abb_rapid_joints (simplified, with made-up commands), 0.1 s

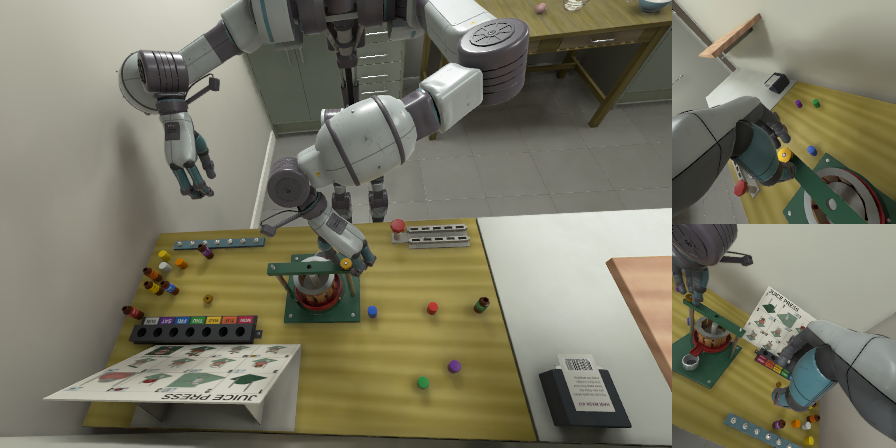R joints 41 68 -16 131 60 -90 43, 539 -351 368, 3 0 -100, 100 0 3, 41, tips 21 27 153, 34 89 154, 9 88 155. L joints 102 14 -105 87 71 -103 137, 714 -13 237, 1 -3 -100, -42 -91 2, 36, tips 21 -30 153, 33 -86 154, 9 -87 154. Torso joints 571. Base. Camera 1045 54 899, -55 -12 -82, -2 99 -13
T_ROB_R: MoveAbsJ [40.6,68.2,-16.0,130.8,60.3,-89.5,43.3], v10, fine, tool0;
T_ROB_R: g_MoveTo 40.7;
T_ROB_R: Set_thumb [21.1,27.5,153.3];
T_ROB_R: Set_index [33.5,88.7,154.5];
T_ROB_R: Set_middle [9.2,88.4,154.7];
T_ROB_L: MoveAbsJ [101.8,13.9,-105.0,86.8,71.2,-102.6,137.2], v10, fine, tool0;
T_ROB_L: g_MoveTo 35.8;
T_ROB_L: Set_thumb [21.5,-30.3,153.4];
T_ROB_L: Set_index [33.4,-86.3,154.4];
T_ROB_L: Set_middle [8.8,-86.7,154.2];
Set_torso [570.6];
Set_base [0.0,0.0,0.0];

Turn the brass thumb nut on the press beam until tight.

T_ROB_R: MoveAbsJ [40.6,68.2,-16.0,130.9,60.3,-89.5,43.3], v20, fine, tool0;
T_ROB_R: g_MoveTo 40.6;
T_ROB_R: Set_thumb [20.9,27.7,153.3];
T_ROB_R: Set_index [33.4,88.5,154.8];
T_ROB_R: Set_middle [9.1,88.6,154.8];
T_ROB_L: MoveAbsJ [102.3,9.5,-106.9,78.3,81.5,-107.8,149.6], v400, fine, tool0;
T_ROB_L: g_MoveTo 28.5;
T_ROB_L: Set_thumb [21.5,-34.7,153.4];
T_ROB_L: Set_index [33.4,-82.4,154.4];
T_ROB_L: Set_middle [8.8,-82.9,154.2];
Set_base [-0.1,0.0,0.0];
